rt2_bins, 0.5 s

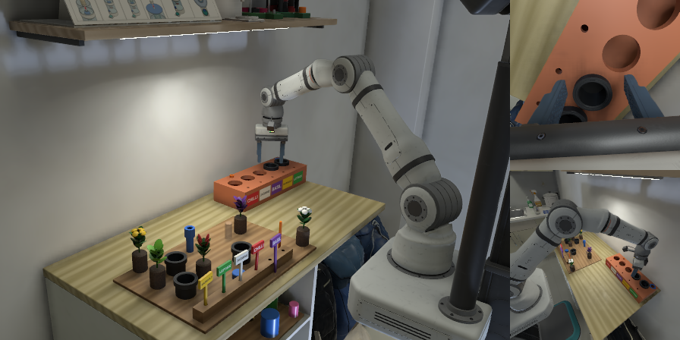R 675 -212 114, 0 0 -100, 80 60 0, 66. Base. Camera -215 1119 665, 55 -76 -35, -80 -59 3

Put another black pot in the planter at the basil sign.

0 87 208 147 128 128 128 93 128 128 128
